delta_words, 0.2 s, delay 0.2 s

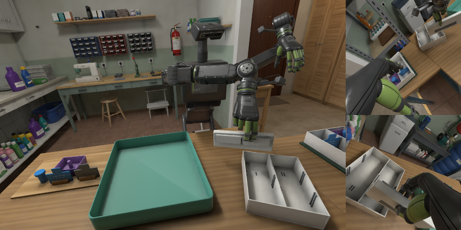R 240 319 481, 1 100 0, -32 1 -95, 22, tips 16 30 124, 24 67 125, 5 67 125, -11 43 56, -22 41 51. L 507 154 775, 0 100 0, 1 0 100, 96, tips 15 12 123, 21 -106 124, 4 -106 125, -13 -107 122, -28 -104 102. Base. Camera 465, -3 42 91, 100 8 0

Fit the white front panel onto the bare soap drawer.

R left 1 up 1 close 15t503530487i497484495m500485494r500500500l501499500 L left 1 tipaway 0 B498564509
